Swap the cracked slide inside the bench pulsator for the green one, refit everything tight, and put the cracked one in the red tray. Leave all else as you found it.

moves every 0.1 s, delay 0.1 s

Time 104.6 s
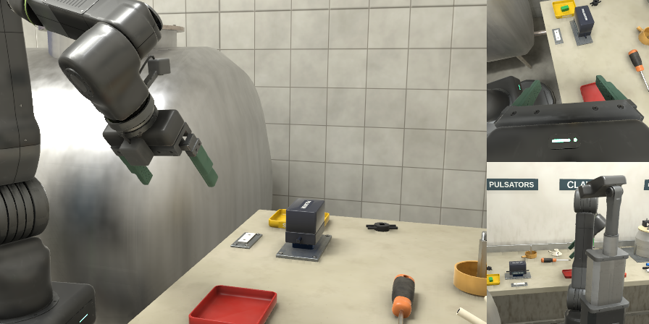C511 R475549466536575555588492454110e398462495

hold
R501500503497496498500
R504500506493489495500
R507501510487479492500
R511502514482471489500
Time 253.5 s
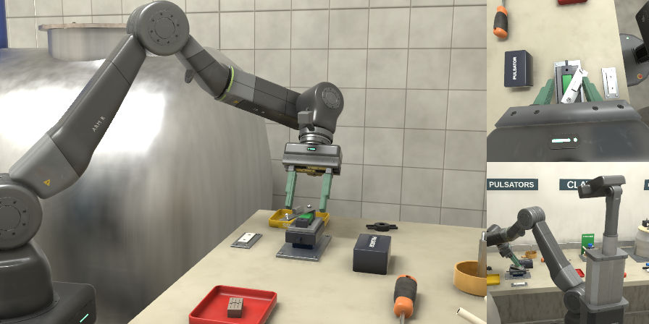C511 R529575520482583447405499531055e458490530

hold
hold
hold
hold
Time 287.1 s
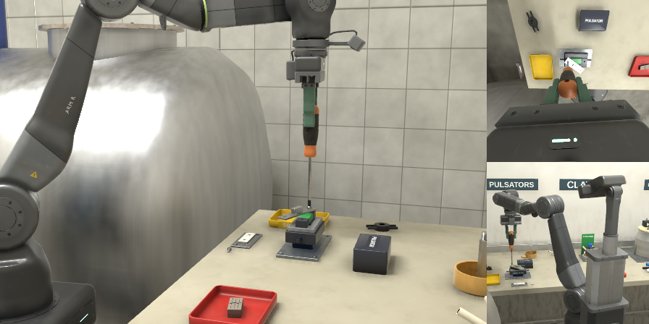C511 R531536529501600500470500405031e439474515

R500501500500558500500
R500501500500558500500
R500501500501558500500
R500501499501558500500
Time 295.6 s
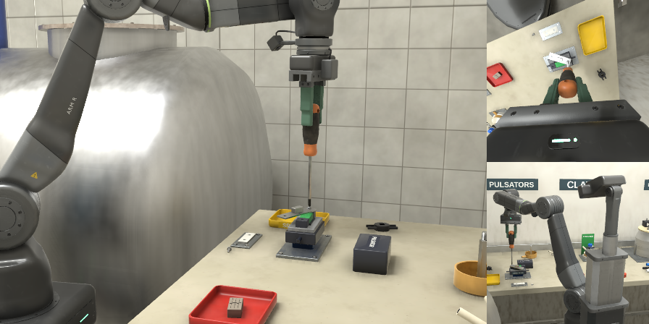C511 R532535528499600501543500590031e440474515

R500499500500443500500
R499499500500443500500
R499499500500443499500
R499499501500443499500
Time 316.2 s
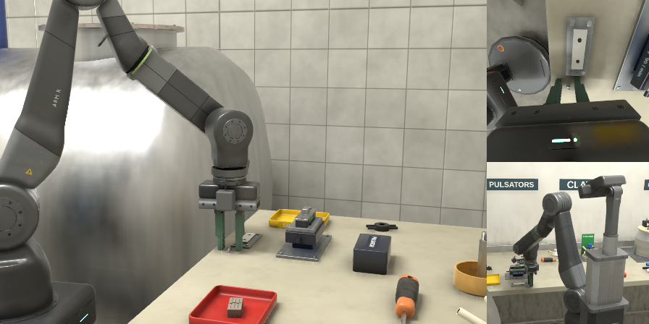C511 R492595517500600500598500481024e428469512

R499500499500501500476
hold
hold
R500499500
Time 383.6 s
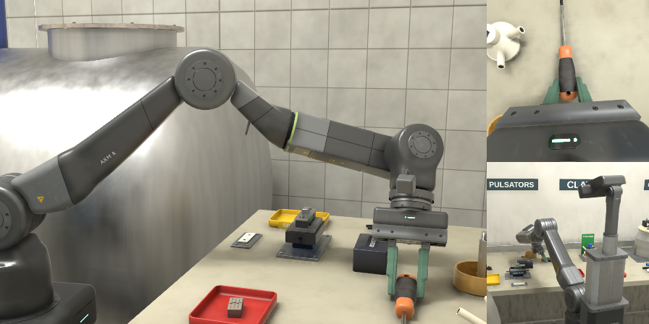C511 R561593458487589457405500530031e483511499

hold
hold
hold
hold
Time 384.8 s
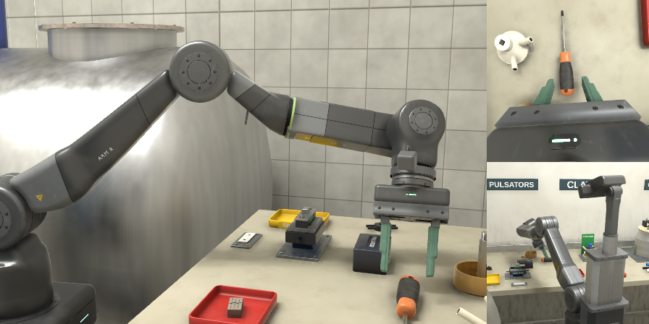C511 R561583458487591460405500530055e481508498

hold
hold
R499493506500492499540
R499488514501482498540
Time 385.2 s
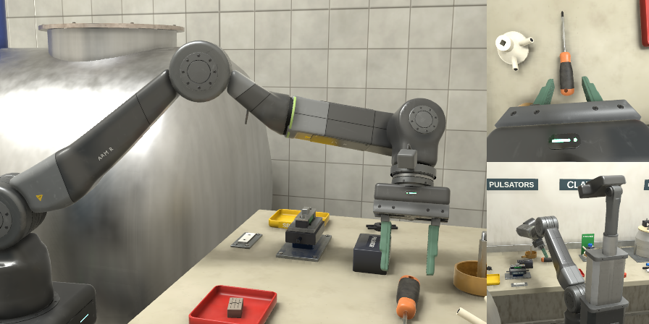C511 R561583458488591460404500529055e481508498

R499486524501471498540
R499490530501462499540
R499494535500458499536
R498497535499457498500
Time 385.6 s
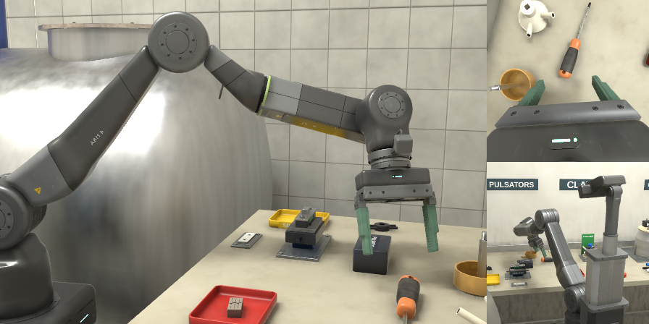C511 R561579469509591460402502482095e471496503

R498498536497457497500
R498498537496457496500
R498498537495458495500
R498498536494461494500
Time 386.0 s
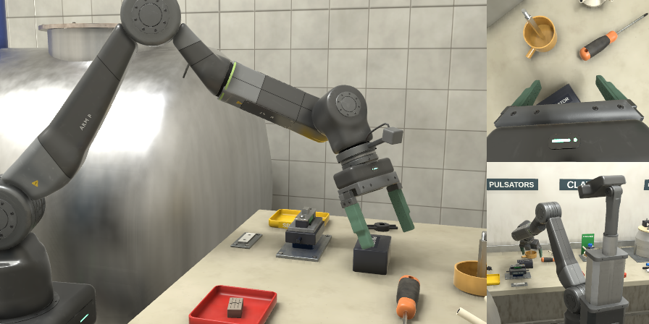C511 R560578485536588470433503426110e459485507

R498498529494469495500
R498498520496478496500
R499498510498489497500
R499499503500497499500
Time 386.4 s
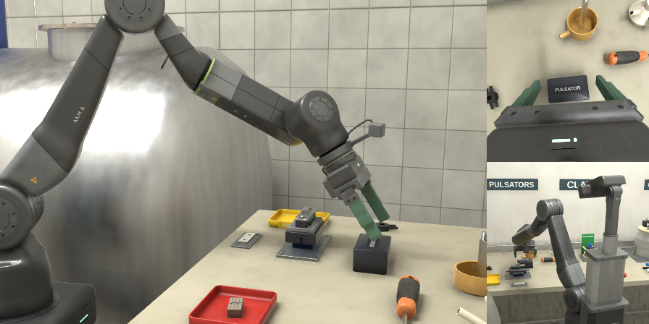C511 R560578496552583482468500405110e452480509

hold
hold
R499507499
R499517499
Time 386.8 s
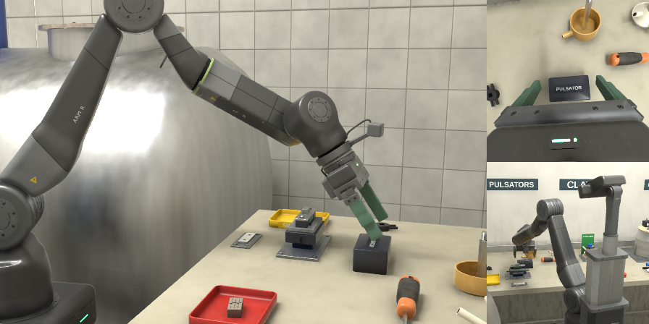C511 R560578497553583483469500405110e451480509

R499526499
R499530499
R499526500
R499517500
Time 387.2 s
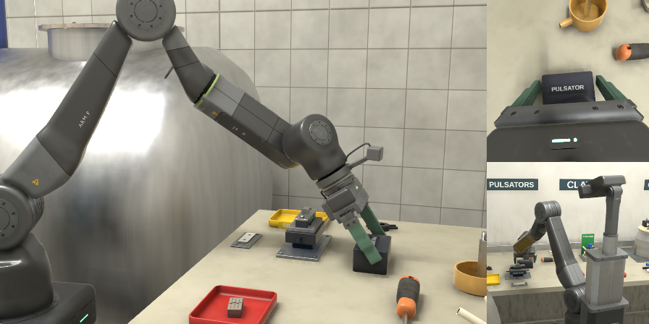C511 R560591497553583483469500405110e458485510

R499507500
hold
hold
R499500499500500500460
R499500499500500500460
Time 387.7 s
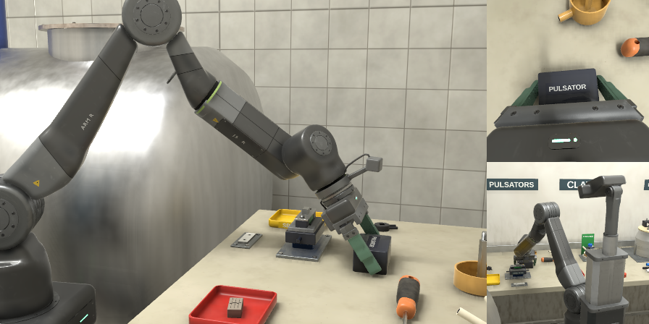C511 R560593497553583483469500405110e459485510

R499499500500500500460
hold
R499499500500500500460
R499499499500500500490
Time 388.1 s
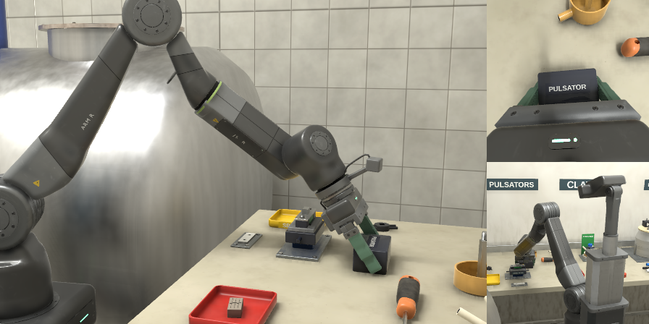C511 R560593496552583483469500405095e459485510

R499499499500500500490
R499499500500500500490
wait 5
R498489500
R495477503500500499500
R485465512501500498500
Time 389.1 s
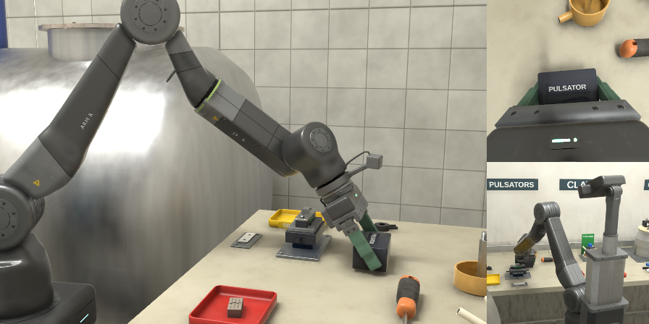C511 R560590497553583483469500405095e458485510

R475459521501501498500
R469455527501501497500
R465459529501500497500
R461477531500499500500
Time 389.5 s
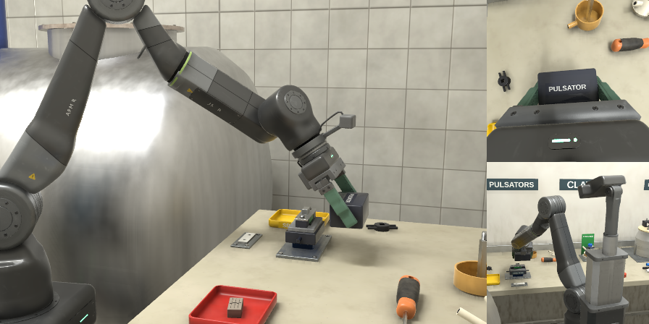C511 R549573506556581483468502405095e443475511

R460495532499499503500
R467505527499500504500
R477506518500500503500
R489504508
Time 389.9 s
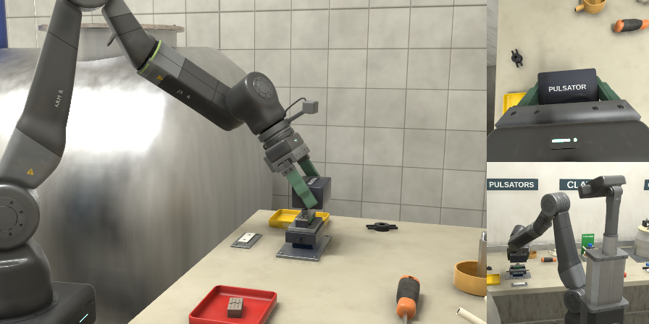C511 R534570519553583483469500405095e429469514

R496501502
hold
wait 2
R500500499
R500501500
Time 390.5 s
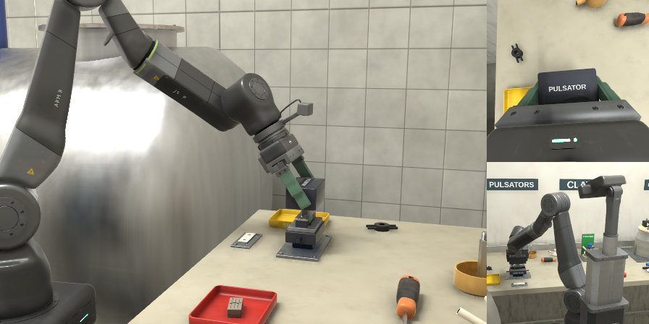C511 R532571520553583483469500405095e428469514

R500502500
R499504500
R499505499
R499505499
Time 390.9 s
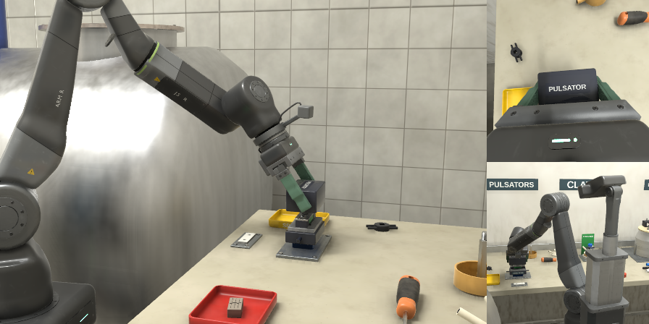C511 R532573520553583483469500405095e429470515

R499505499
R499504500
R499504500
R499505500
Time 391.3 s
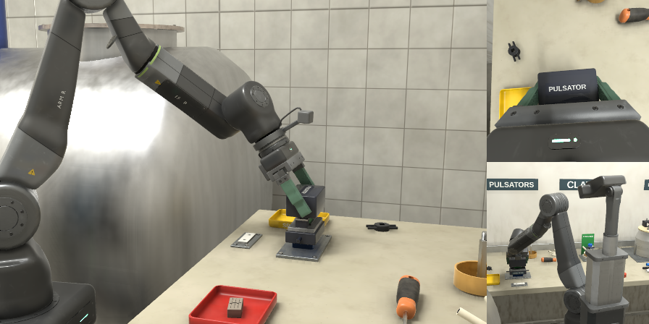C511 R532575520553583483469500405095e430470515

R499505499
R499504499
R499504499
R499505500
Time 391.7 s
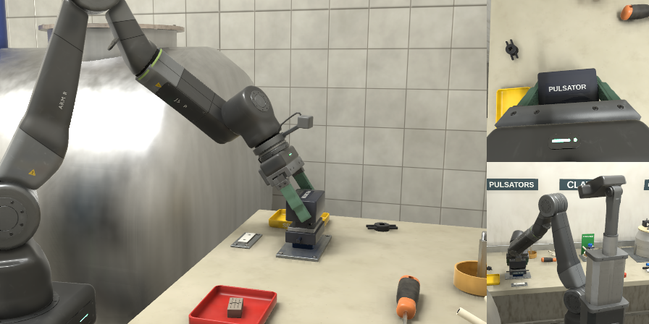C511 R532577520553583483469500405095e432471515

R499505500
R499504499
R499504499
R499504499
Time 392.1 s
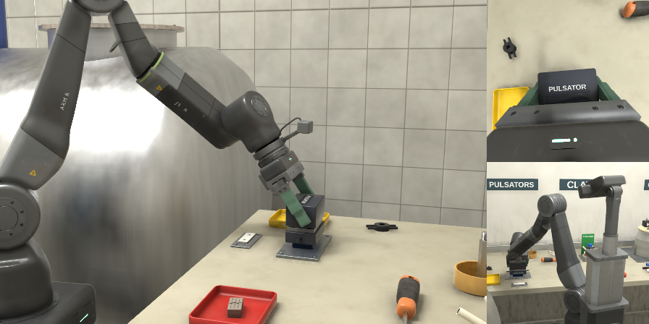C511 R532580520553583483469500405095e433471516

R499505500
R499505500
R500505500
R499505500500500500500
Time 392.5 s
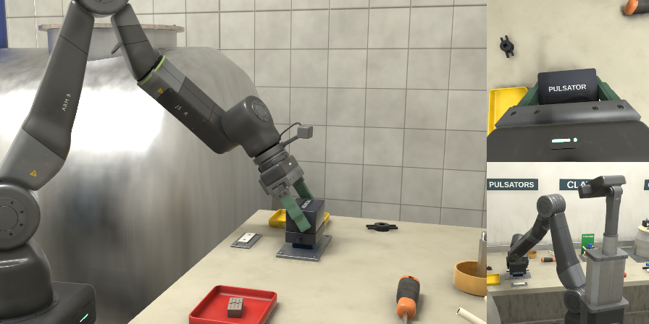C511 R532582520553583483469500405095e435472516

R499507500
hold
R500499500500500500500
hold
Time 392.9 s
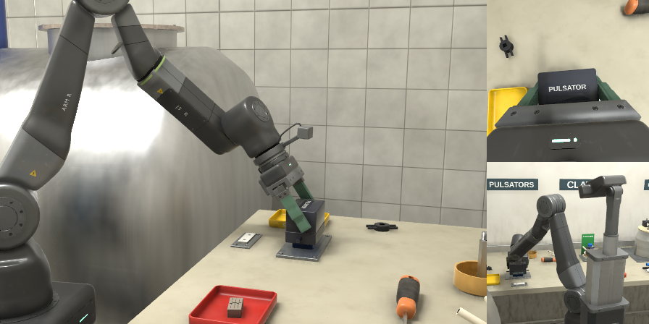C511 R532582520553583483469500405095e435472516

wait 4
R499499500
hold
R499498500
R499497500
hold
hold
R499499500
hold
hold
hold
R499499500500500500515
hold
hold
hold
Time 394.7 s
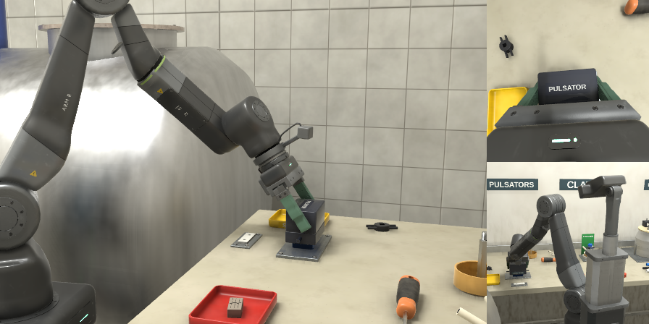C511 R532582520553583483469500405095e435472516

hold
hold
R499496499
R499487499
R499477500499500500500
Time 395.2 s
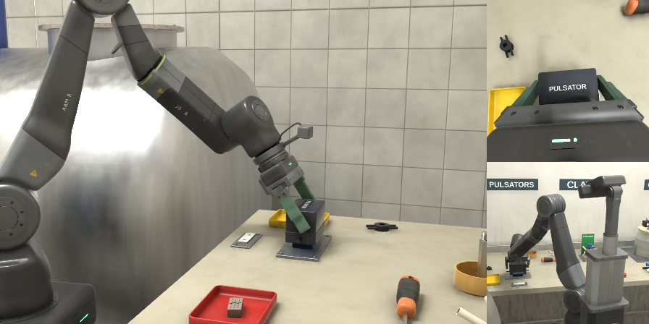C511 R532581520553583483469500405110e434472516

R499469500
R499463499
R499461499
R499465500
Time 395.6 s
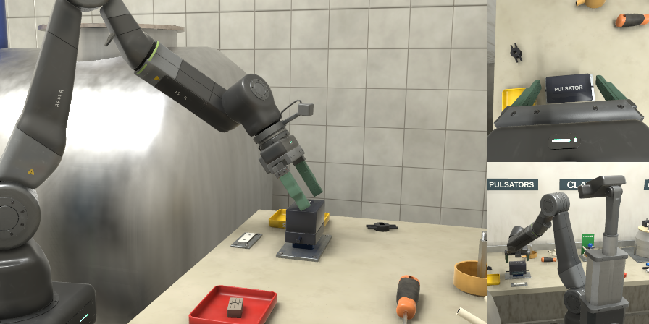C511 R532569520553583482469499405110e427469514

R500472500501500500500
R500481500
R499491499
hold
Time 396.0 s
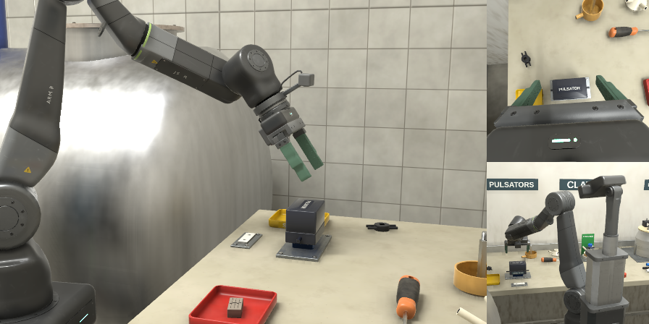C511 R532557520553583483469500405110e422467512

hold
hold
hold
hold
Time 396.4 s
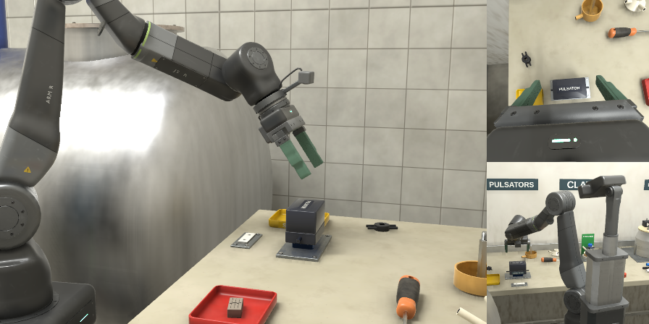C511 R532556520552583483469500405110e421467512

hold
hold
hold
hold
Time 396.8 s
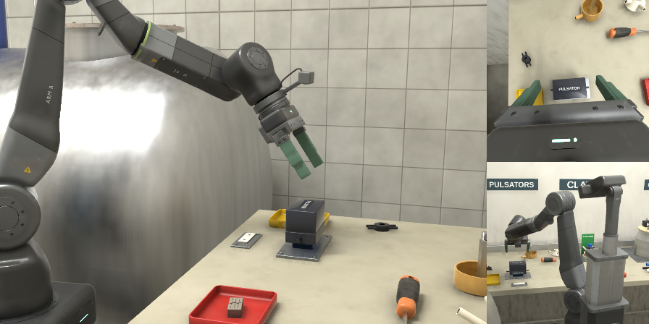C511 R532556520552583483469500405110e421467512

done
